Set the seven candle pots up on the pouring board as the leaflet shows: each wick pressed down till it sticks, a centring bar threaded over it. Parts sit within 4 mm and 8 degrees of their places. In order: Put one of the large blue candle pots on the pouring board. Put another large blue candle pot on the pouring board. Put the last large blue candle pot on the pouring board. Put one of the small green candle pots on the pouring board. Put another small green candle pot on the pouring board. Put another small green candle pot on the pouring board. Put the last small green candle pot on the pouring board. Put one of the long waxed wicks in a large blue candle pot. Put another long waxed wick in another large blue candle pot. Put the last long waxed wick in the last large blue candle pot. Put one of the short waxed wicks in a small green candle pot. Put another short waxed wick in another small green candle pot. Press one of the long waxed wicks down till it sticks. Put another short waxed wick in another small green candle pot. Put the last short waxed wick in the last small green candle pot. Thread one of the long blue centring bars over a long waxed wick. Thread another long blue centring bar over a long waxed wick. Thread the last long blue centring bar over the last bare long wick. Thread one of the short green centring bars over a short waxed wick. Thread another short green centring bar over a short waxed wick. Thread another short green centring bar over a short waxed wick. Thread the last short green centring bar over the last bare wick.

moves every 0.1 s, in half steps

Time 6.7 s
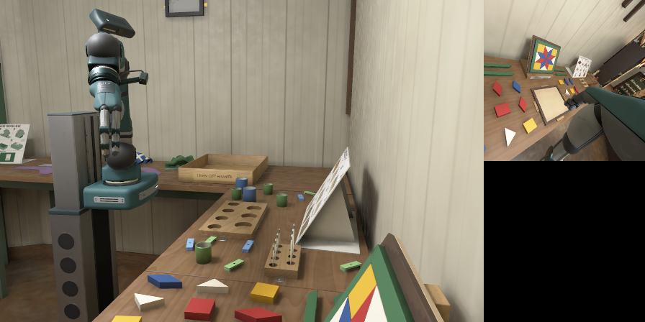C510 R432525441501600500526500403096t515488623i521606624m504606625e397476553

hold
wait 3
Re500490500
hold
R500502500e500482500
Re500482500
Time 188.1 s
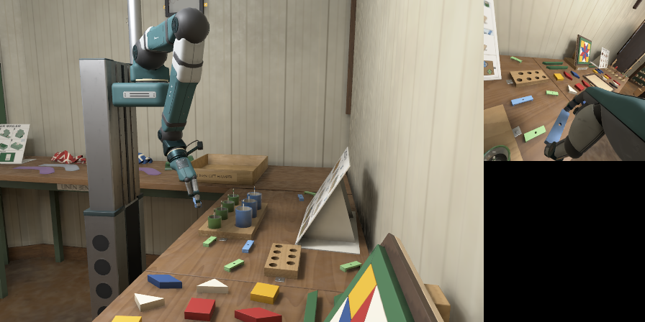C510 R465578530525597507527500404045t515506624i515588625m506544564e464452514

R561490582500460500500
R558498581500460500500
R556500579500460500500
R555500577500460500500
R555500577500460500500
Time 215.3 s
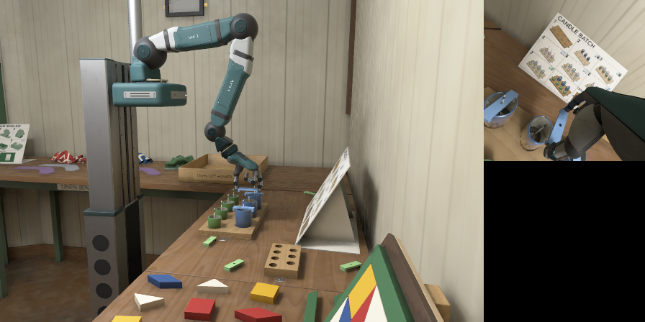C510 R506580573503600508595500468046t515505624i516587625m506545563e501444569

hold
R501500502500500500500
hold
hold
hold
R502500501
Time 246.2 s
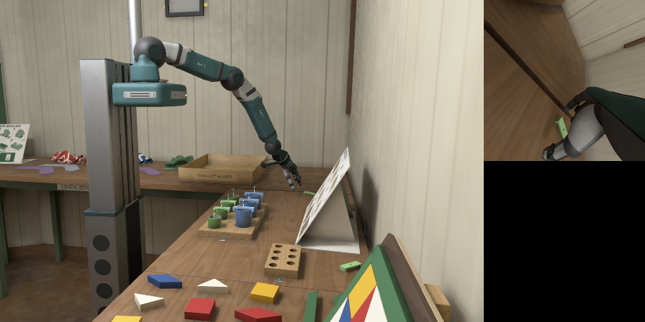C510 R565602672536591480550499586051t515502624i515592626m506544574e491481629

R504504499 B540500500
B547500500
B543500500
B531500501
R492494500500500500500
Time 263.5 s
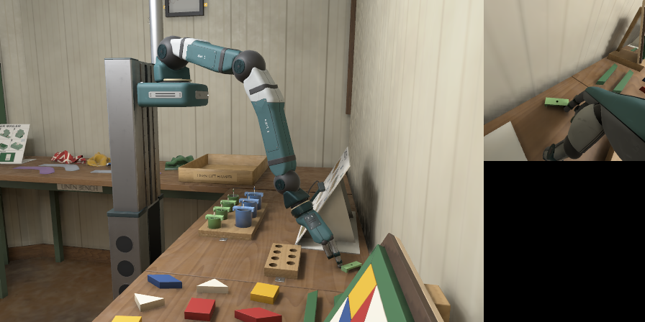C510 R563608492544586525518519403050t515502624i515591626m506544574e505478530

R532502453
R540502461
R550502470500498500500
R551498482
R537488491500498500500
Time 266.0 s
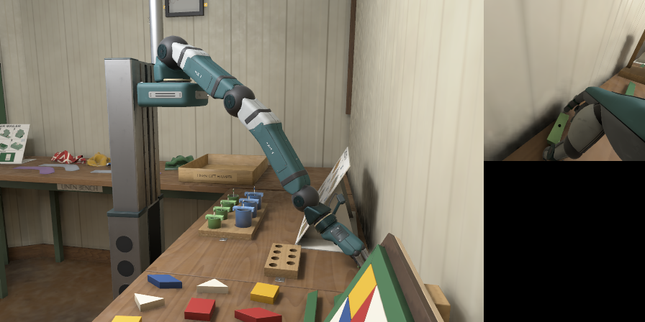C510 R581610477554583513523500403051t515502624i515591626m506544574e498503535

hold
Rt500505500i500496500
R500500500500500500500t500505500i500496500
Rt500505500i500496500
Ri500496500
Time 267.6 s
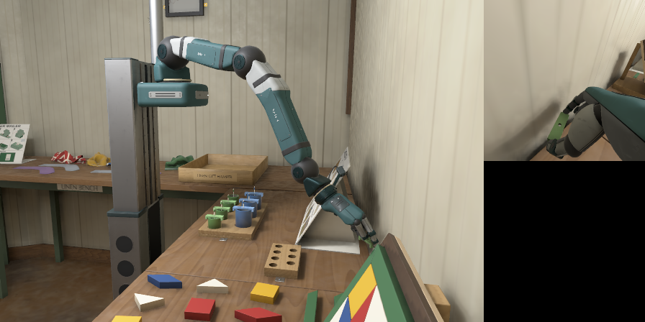C510 R579587477554583512523499403036t515512624i515582625m506544567e505471529

R439432546
R420464560501502502500m500500497
R408486568
R406496568
R407500572m500501499
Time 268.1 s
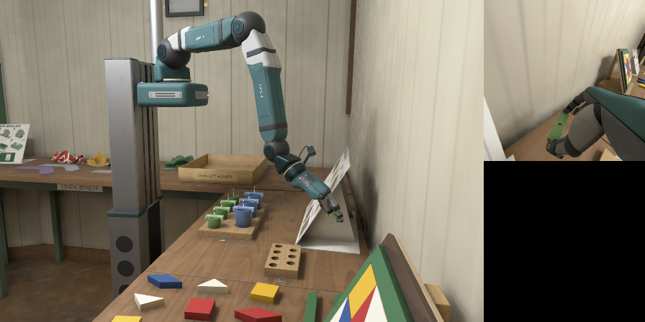C510 R559577491554583512522499402036t515512624i515582625m506544564e504450528

R410502575501500502500
R416502580
R419502585502498501500
R427502591501496502500
R431502596501492502500
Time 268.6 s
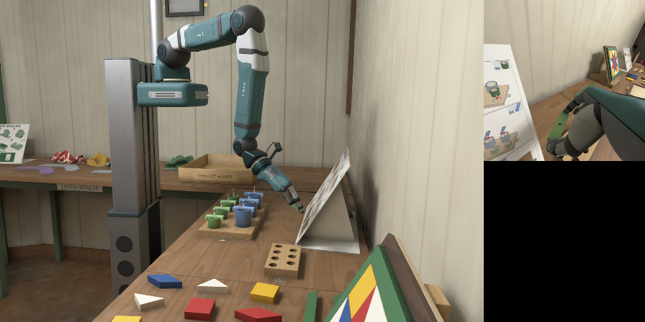C510 R537577511553584512523500403036t515512624i515582625m506545563e504447528

R438502600501490502500
R443502603500488500500
R449502607500484500500
R453502608500482500500
R456502610501480502500
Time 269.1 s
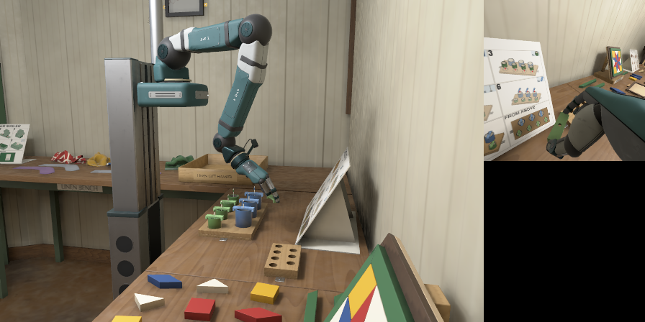C510 R522577537551584518534500406036t515512624i515582625m506545563e510453535

R456502610502478501500
R457500607500476500500
R455500608500472500500
R458500609500468500500
R457502607502466499500
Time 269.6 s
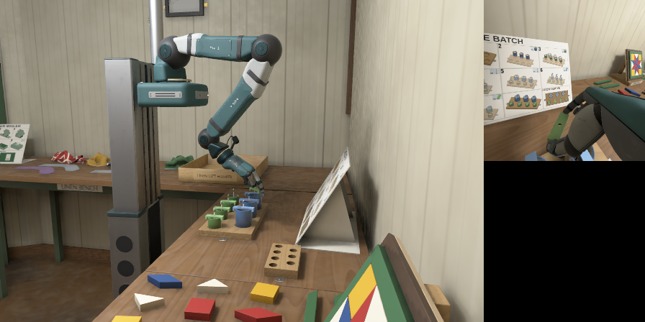C510 R511577565544585529555500416036t515512624i515582625m506545563e520464552

R457502605502464499500
R457500601500460500500
R462500595501460502500
R466502588501460502500
R467502583502460499500
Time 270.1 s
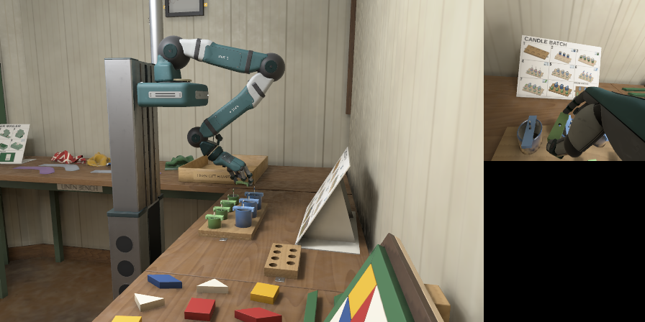C510 R500577590531585542579501439036t515512624i515582625m506545563e525475580

R468502579502460499500
R469508576500460500500
R472518571500460500500
R478534559500468500500
R486544542501478502500
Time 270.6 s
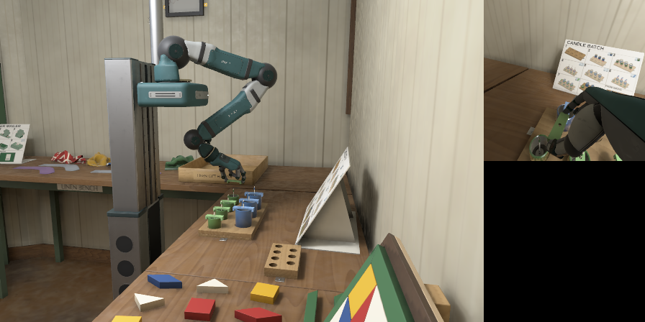C510 R492581608516585550595500469036t515512624i515582625m506545563e520481607

R490532522501488502500
hold
hold
hold
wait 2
R501500502
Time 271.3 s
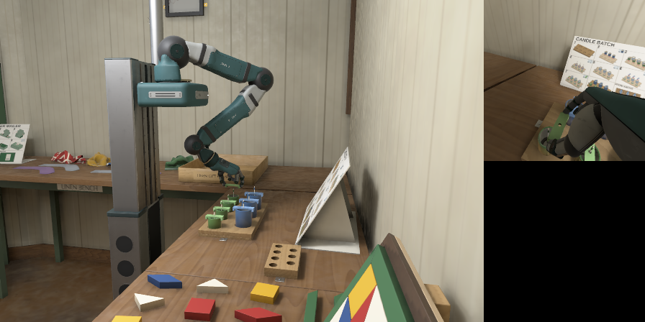C510 R491585611513585551597501474036t515512624i515582625m506545563e518483612

hold
hold
hold
R501506518500492500500
R504512534500484500500
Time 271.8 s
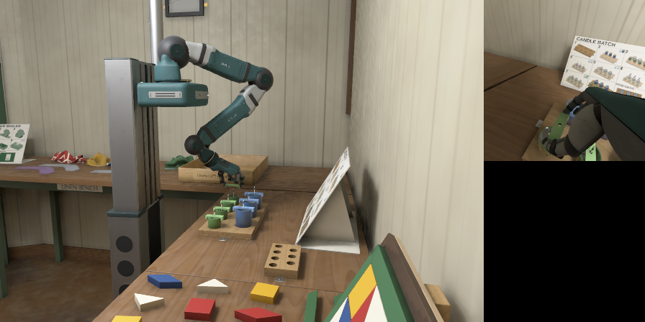C510 R491586612511585551597501476036t515512624i515582625m506545563e517483613

R503522530500486500500
R500528515
R501532502
R501532498
R499532498t499511499i502490500
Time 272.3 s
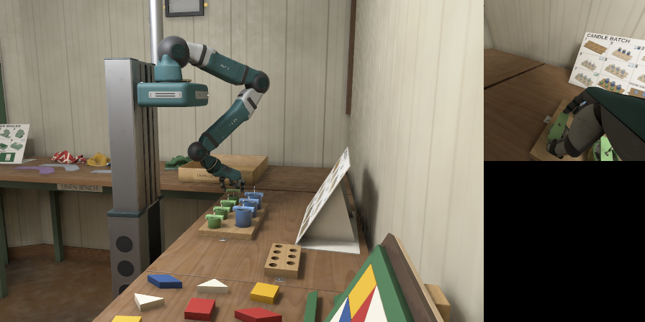C510 R491593616508585552598501482036t515512624i515582625m506545563e515487618

R500530500
R500518500
hold
R499500498
Rt502511499i500489499
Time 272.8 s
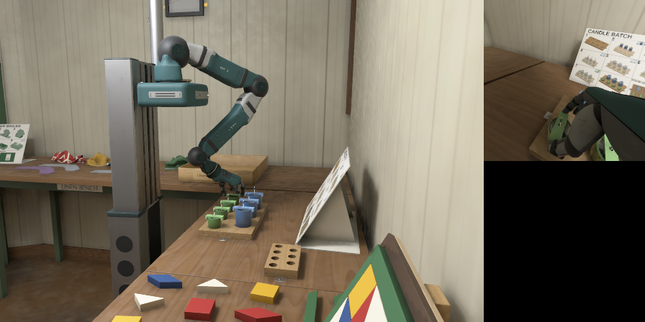C510 R491597616508585552598501482036t513512624i516582626m506545563e514490617

hold
hold
Rt500505500i500495500
Rt499500500i501500500
Rt499498500i500502500
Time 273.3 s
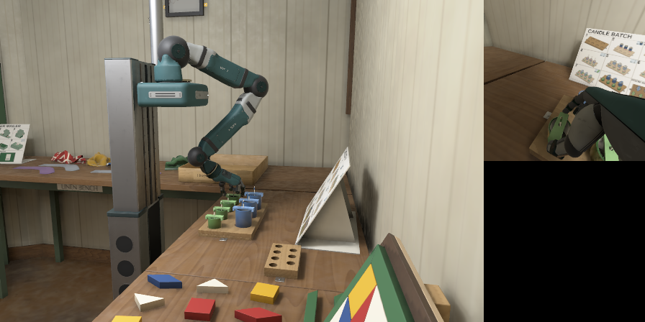C510 R491597616508585552598501482038t513511624i516584626m506545563e514490617

Rt499496500i500504500
Rt501493500i500506500m500499503
Ri500505500m500499507
Ri500502500m500498507
Rt501499500m500500506
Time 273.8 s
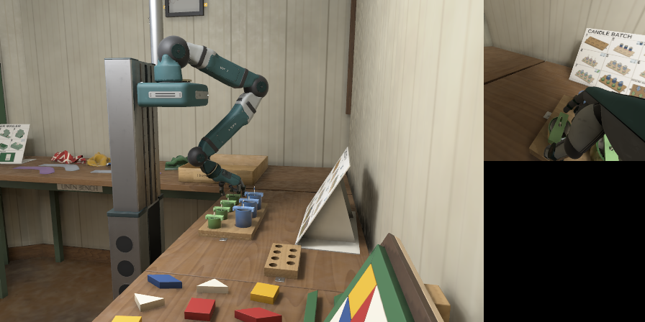C510 R491597616508585552598501482047t514504624i516589626m506543570e514490617

R500490500m500500505
R500470500
R506448498499502502500
R515434495494502508500
R527434494488504516500
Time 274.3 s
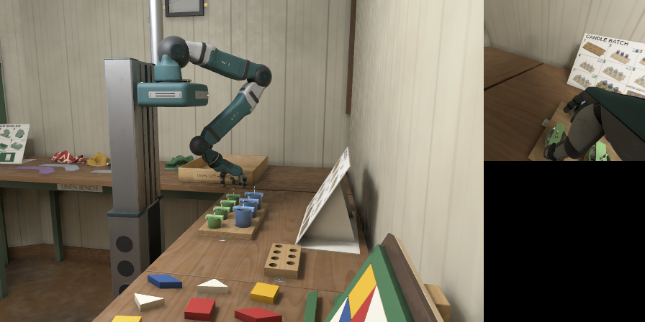C510 R493586616506587549598505481047t515504624i516589626m506543574e517480617

R537442491485504526500
R543450485483506532500
R547452477481508535500
R551456468483510534500
R552462457485514534500
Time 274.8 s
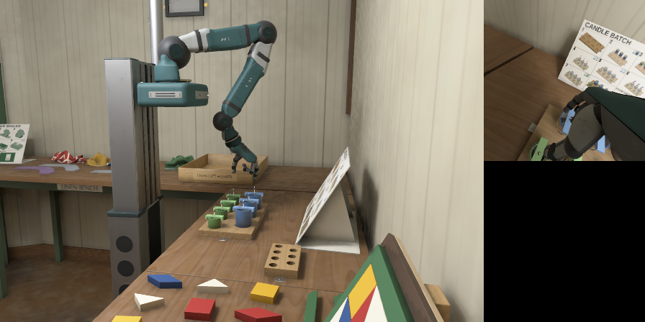C510 R504574610484592536592528471047t515504624i516589626m506543574e520442607

R555470446488516535500
R557476434490520535500
R559480426493522533500
R560482417495522533500
R557484420497520530500
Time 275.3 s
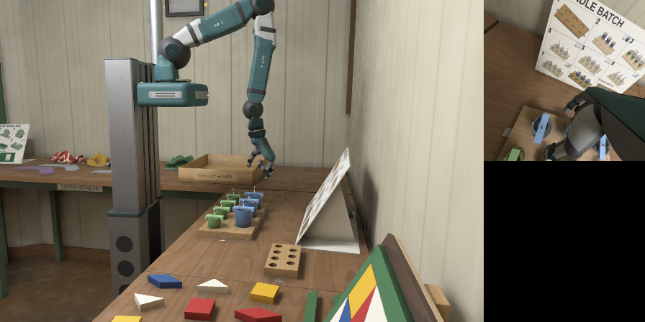C510 R517568593464586535573550453047t515504624i516589626m506543574e516421587

R549486429500516527500
R535490450499510519500
R518496476
hold
R500500500500500500500
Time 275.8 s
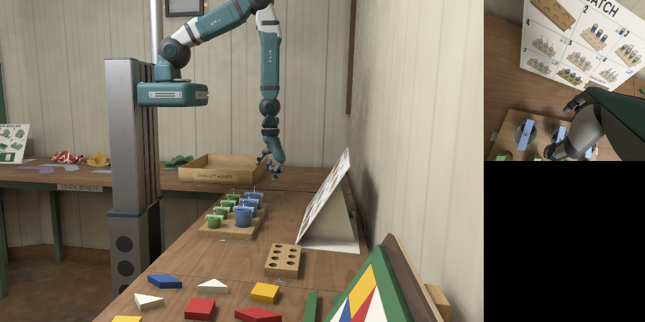C510 R522566585457582538564557449047t515504624i516589626m506543574e515419577

hold
hold
hold
hold
hold
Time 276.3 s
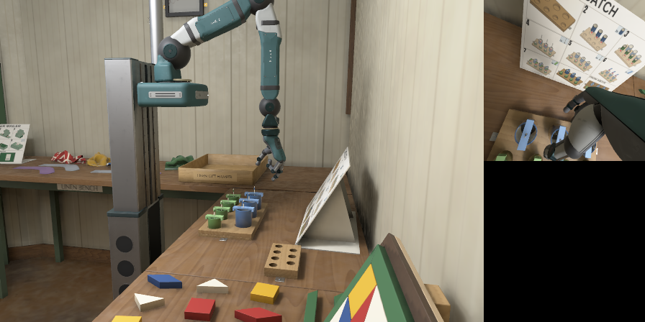C510 R522566585457582538564557449047t515504624i516589626m506543574e515419577

hold
hold
hold
hold
hold
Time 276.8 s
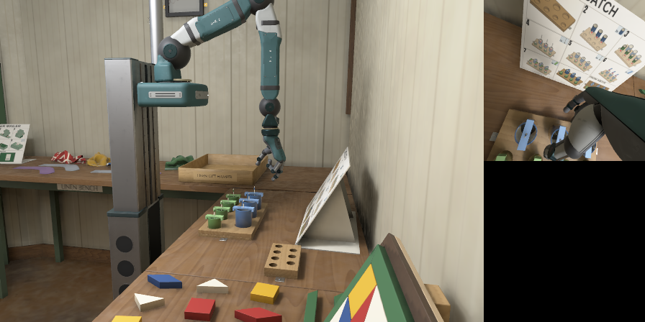C510 R522566585457582538564557449047t515504624i516589626m506543574e515419577

done
